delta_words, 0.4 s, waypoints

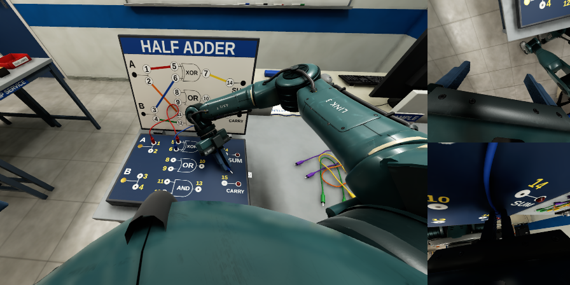R 43 472 289, 48 67 -57, 76 0 65, 11. L -442 283 119, 1 100 1, 87 0 -50, 110. Base. Head -17 50. Camera 532, 0 77 64, 100 0 0

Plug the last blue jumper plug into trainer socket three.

R left 29 up 71 near 6 tipaway 17 ccw 4 tipleft 16 close 11 L right 0 B500500500 E501500
